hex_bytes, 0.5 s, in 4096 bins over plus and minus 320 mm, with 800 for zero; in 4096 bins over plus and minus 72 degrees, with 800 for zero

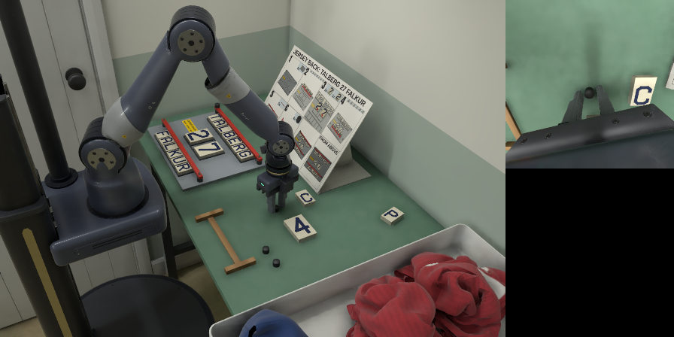R 65 907 1007, -1 100 1, 76 0 66, 28. Base. Camera 925, 0 61 79, 100 0 0

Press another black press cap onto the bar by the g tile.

7FF7FB7F47F97F9800EB7800800800
